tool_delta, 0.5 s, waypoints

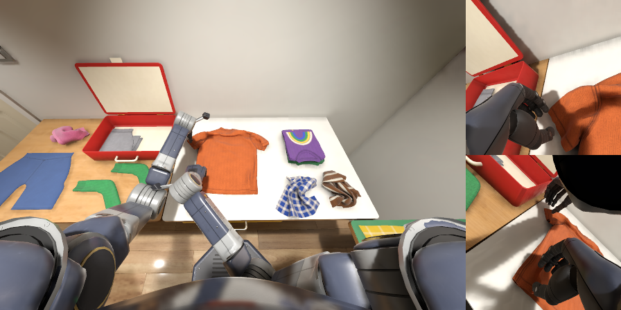R -159 609 289, 0 100 2, -14 -2 99, 26, tips 15 26 124, 21 68 125, 4 67 125, -12 68 122, -28 70 109. L -232 616 545, 1 100 0, 57 -1 -82, 26, tips 15 -26 125, 21 -68 126, 4 -67 125, -12 -68 121, -28 -70 109. Base. Head 0 54. Camera 1430, 0 81 58, 100 0 0

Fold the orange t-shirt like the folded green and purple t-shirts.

R519501527502500506499t500500499i500500500m500500500r500501500l500501500 L506499521501500493499t500500500i500500500m500500500r500499500l500499500 B500500500 E501500
